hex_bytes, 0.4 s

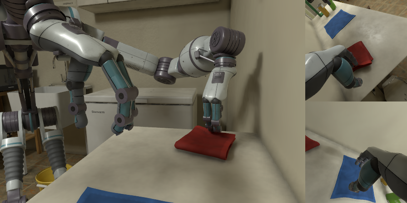R -89 92 345, 6 100 -4, 87 -8 -49, 74, tips 21 11 153, 30 105 155, 6 105 155. L 201 195 669, 17 94 28, 46 -33 83, 53, tips 21 -21 153, 30 -94 155, 6 -95 154. Camera 259, -1 19 98, 100 3 0

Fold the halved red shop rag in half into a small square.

8028008008008007FF5FE8008008008008008008008008007F99736649538017CF8B77FF81A8008007EC7FF8007ED800
